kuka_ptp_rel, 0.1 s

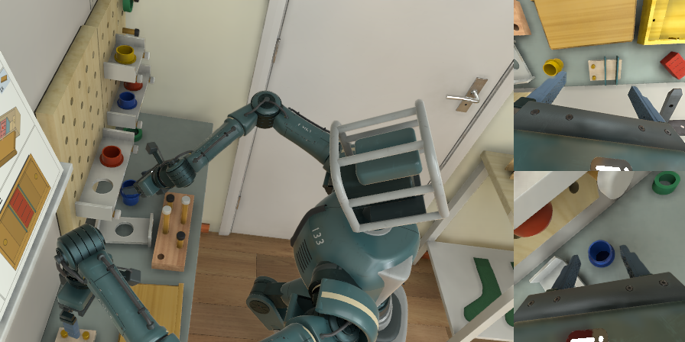R joints 96 21 -109 88 50 -71 -86, 629 -107 101, 68 -18 -71, -25 -97 0, 70. L joints 114 50 -101 80 104 -101 29, 511 328 243, 0 0 -100, 0 100 0, 110. Torso joints 250. Base. Camera 228 693 1133, 6 -69 -72, -94 -28 18

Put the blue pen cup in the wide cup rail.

R: PTP_REL {A1 -0.70, A2 -0.29, A3 -0.20, A4 -1.00, A5 -0.46, A6 0.69, A7 -0.09}
L: PTP_REL {A1 -0.02, A2 -0.03, A3 -0.01, A4 -0.06, A5 0.00, A6 0.01, A7 -0.03}
